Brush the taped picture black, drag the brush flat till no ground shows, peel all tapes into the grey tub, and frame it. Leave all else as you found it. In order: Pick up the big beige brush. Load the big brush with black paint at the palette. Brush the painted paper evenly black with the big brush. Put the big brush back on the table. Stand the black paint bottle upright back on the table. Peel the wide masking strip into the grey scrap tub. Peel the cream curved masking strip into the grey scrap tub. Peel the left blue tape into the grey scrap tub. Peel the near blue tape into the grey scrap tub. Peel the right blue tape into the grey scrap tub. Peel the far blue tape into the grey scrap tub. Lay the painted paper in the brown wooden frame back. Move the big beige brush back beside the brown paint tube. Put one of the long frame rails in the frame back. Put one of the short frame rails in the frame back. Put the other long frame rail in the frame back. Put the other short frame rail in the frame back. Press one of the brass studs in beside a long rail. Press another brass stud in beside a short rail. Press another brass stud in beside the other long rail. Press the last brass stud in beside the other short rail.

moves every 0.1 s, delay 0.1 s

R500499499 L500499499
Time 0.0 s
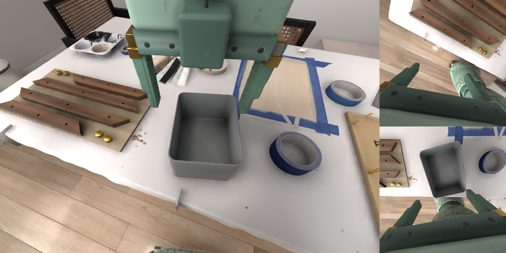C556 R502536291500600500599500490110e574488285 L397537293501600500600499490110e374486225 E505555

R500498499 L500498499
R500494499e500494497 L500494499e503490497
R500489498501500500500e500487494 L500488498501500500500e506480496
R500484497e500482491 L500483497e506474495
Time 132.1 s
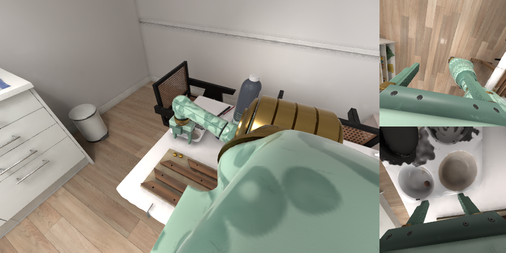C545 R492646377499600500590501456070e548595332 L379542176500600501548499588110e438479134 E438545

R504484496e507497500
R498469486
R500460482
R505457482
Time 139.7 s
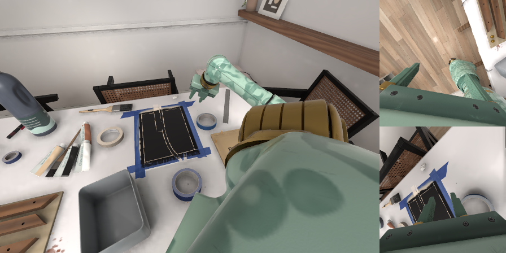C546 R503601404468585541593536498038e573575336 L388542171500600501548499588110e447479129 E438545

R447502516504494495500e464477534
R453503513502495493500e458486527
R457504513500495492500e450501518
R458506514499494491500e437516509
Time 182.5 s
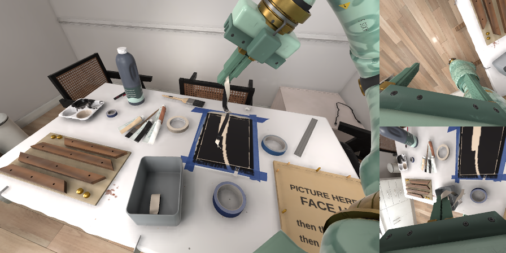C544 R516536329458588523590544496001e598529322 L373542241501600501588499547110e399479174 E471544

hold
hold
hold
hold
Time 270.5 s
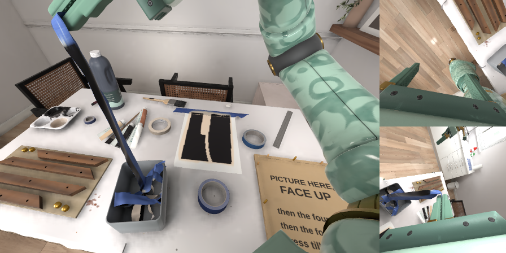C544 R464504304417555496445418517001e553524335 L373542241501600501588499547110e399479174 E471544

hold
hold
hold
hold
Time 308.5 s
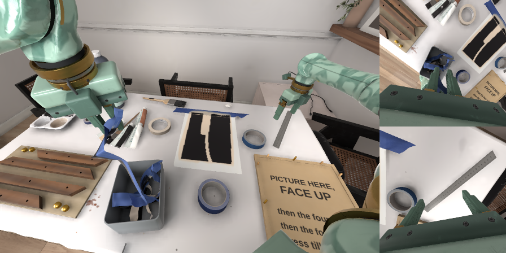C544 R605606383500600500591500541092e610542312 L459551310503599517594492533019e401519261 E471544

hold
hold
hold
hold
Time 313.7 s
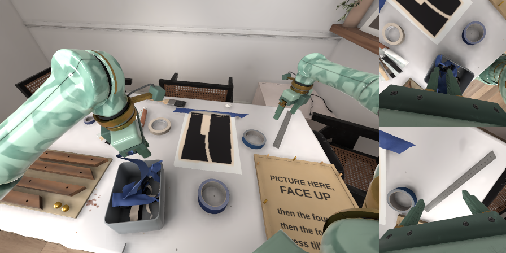C544 R605606383500600500591500541092e610542312 L471574313515598515535509407019e411555267 E471544

L501504500500517502500
L501505501500517502500
L501506500500517502500e503503501
L500509500501516502500e502505500
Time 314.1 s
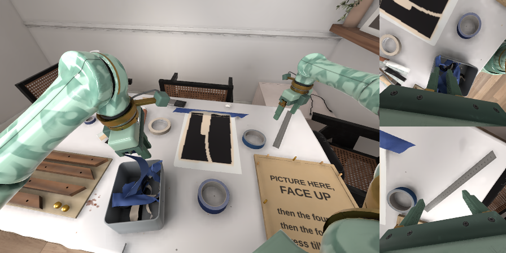C544 R605606383500600500591500541092e610542312 L471576313515598511511509401019e414557267 E471544

L497517499501511502500e501515496
L494525498500507501500e498519492
L492528498e495517490
L491528497500501501500e496519489
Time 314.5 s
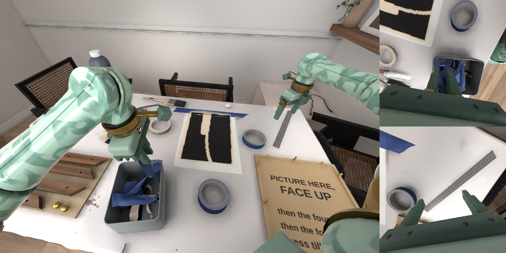C544 R605605383500600500591500541092e610541311 L470583313515599509492510401019e414562265 E471544

L491527496499500503500e499519490
L492527497498500504500
L492526497497500505500
L492523496497500506500
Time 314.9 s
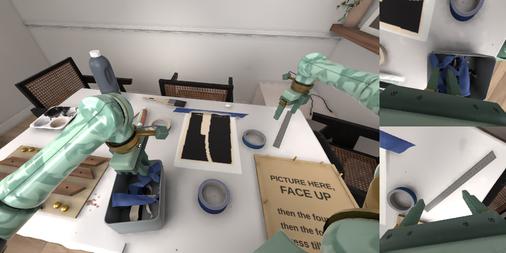C544 R605605383500600500591500541092e610541311 L466598312511599506491507401019e413571261 E471544

L495513497498500504500
L498504498
hold
hold
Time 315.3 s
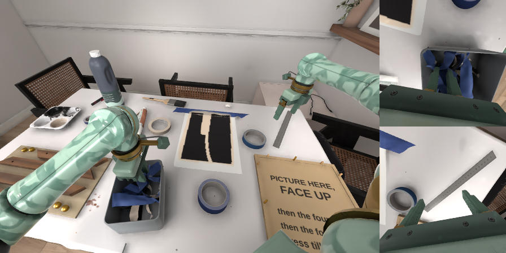C544 R605605383500600500591500541092e610541311 L464603311506600503491504400019e413572260 E471544

hold
L498509498
L495518497
L492520495e500518487
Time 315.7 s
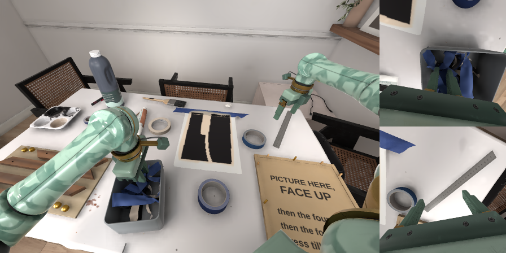C544 R605605383500600500591500541092e610542312 L463606311506600503491504400019e413575258 E471544

L489517494e498517486
L486514493
L484511493
L485507494
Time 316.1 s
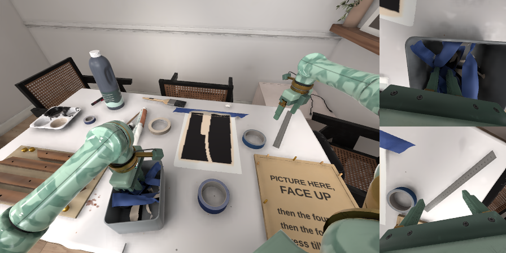C544 R605605383500600500591500541092e610542312 L458613308506600503491504400019e411581252 E471544

L486505495
L487503495
L488502496
L493501498
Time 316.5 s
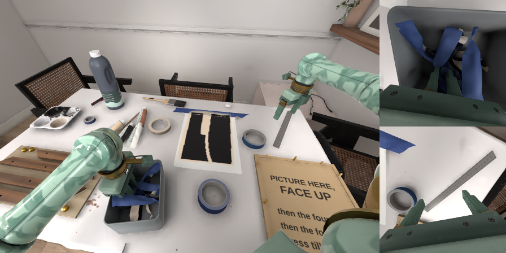C544 R605605383500600500591500541092e610542311 L452615306506600504491504400019e408582249 E471544

L499500499
L509497501
L517494502
L520491502e511496512
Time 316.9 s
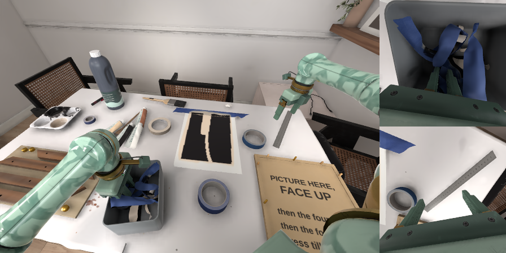C544 R605605383500600500591500541092e610542312 L453614306506600504491504400019e409581250 E471544

L519487502
L513478502501500498500
L507469502502500496500
L503465501502500496500
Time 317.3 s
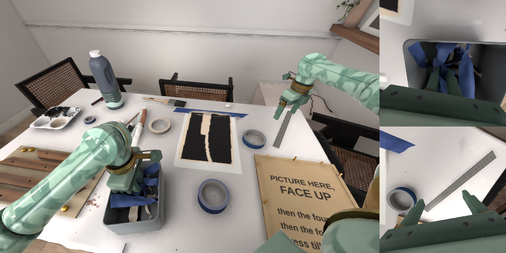C544 R605605383500600500591500541092e610542311 L460607307508600504491505401019e409575255 E471544

L501464501502500496500
L501464501502500496500e492479507
L501466501502500496500e493481506
L500479500e496488503
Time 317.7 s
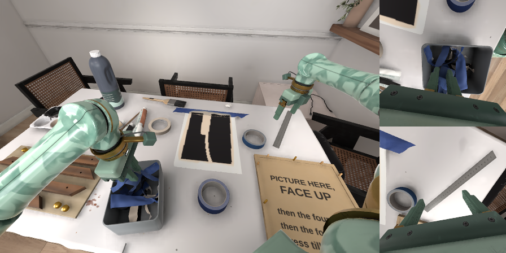C544 R605605383500600500591500541092e610542312 L461593308513599507491509401019e406568258 E471544

Le499496501
hold
hold
hold
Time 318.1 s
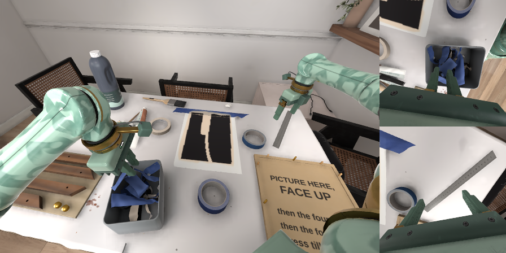C544 R605606383500600500591500541092e610542312 L461588308515599508492510401019e405565259 E471544

hold
hold
hold
hold
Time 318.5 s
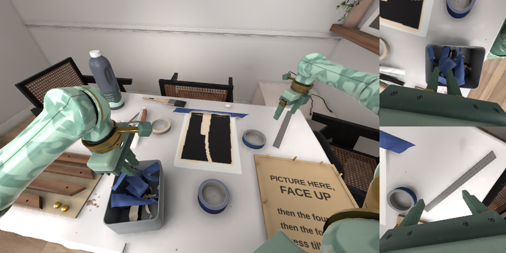C544 R605606383500600500591500541092e610542312 L461588308515599508492510401019e405565259 E471544

hold
hold
hold
hold
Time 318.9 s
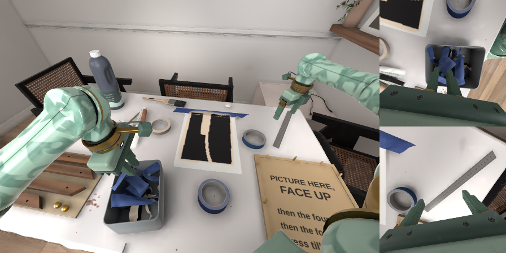C544 R605606383500600500591500541092e610542312 L461588308515599508492510401019e405565259 E471544

hold
hold
hold
hold
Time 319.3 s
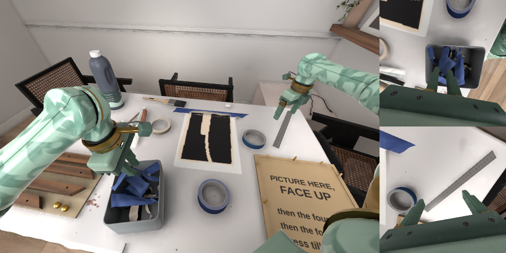C544 R605606383500600500591500541092e610542312 L461588308515599508492510401019e405565259 E471544

hold
hold
hold
hold
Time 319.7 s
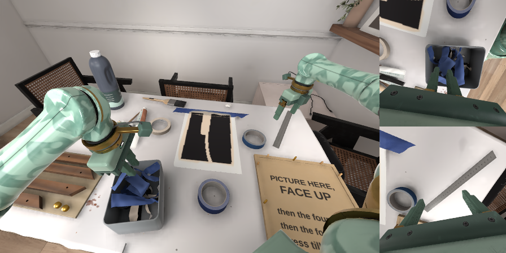C544 R605606383500600500591500541092e610542312 L461588308515599508492510401019e405565259 E471544

hold
hold
hold
hold
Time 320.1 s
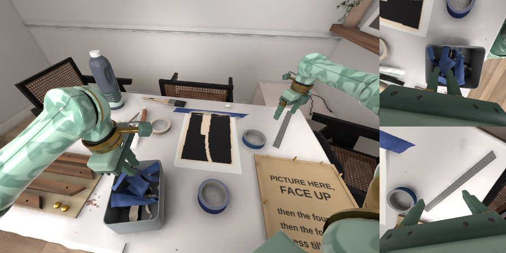C544 R605606383500600500591500541092e610542312 L461588308515599508492510401019e405565259 E471544

hold
hold
hold
hold
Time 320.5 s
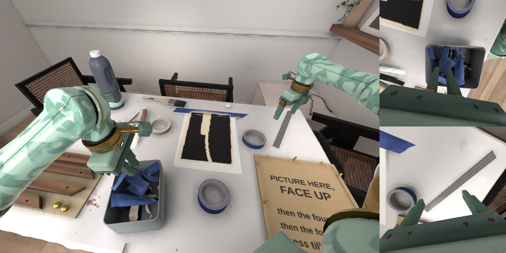C544 R605606383500600500591500541092e610542312 L461588308515599508492510401019e405565259 E471544

hold
hold
hold
hold
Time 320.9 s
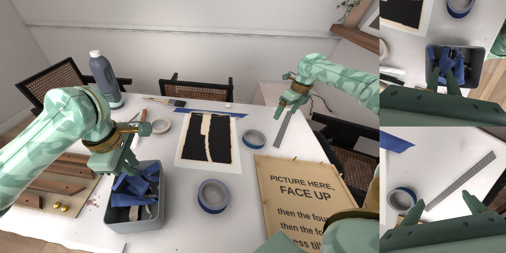C544 R605606383500600500591500541092e610542312 L461588308515599508492510401019e405565259 E471544

hold
hold
hold
hold
